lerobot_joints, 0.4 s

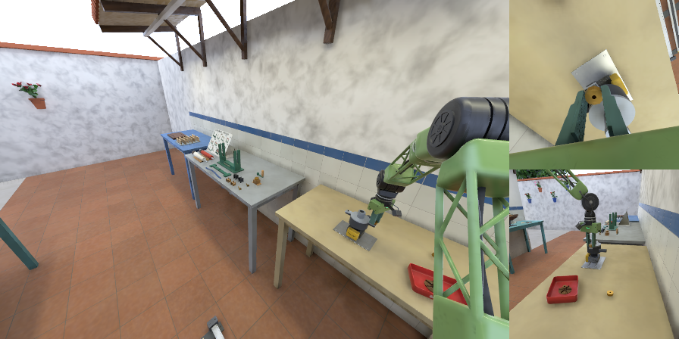R joints -8 40 95 0 45 -49, 890 123 129, 0 0 -100, -84 55 0, 25. Torso joints 587. Base. Camera 16 247 740, 74 51 -43, 57 -82 0
{"j1.pos": -8.3, "j2.pos": 40.4, "j3.pos": 94.7, "j4.pos": 0.4, "j5.pos": 45.0, "j6.pos": -48.6, "grip.pos": 24, "t1.pos": 587.3, "forward.pos": 0.0, "left.pos": 0.0, "turn_left.pos": 0.0}

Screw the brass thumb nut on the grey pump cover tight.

{"j1.pos": -8.3, "j2.pos": 40.3, "j3.pos": 94.9, "j4.pos": 0.4, "j5.pos": 44.8, "j6.pos": -10.8, "grip.pos": 15, "t1.pos": 587.3, "forward.pos": 0.0, "left.pos": 0.0, "turn_left.pos": 0.0}
